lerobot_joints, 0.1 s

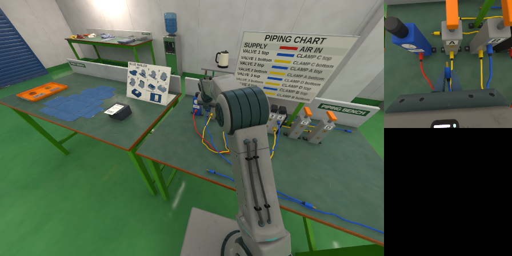R joints -35 34 -13 78 -6 46 32, 672 258 140, 42 -2 -91, -5 -100 0, 13. Torso joints 440. Base. Camera 3 173 607, 70 20 -69, 27 -96 0
{"j1.pos": -35.0, "j2.pos": 34.0, "j3.pos": -12.8, "j4.pos": 78.3, "j5.pos": -6.2, "j6.pos": 46.4, "j7.pos": 31.9, "grip.pos": 12, "t1.pos": 440.4, "forward.pos": 0.0, "left.pos": 0.0, "turn_left.pos": 0.0}

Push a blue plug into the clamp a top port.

{"j1.pos": -32.7, "j2.pos": 37.9, "j3.pos": -13.1, "j4.pos": 74.8, "j5.pos": -5.4, "j6.pos": 46.1, "j7.pos": 32.1, "grip.pos": 0, "t1.pos": 440.5, "forward.pos": 0.0, "left.pos": 0.0, "turn_left.pos": 0.0}
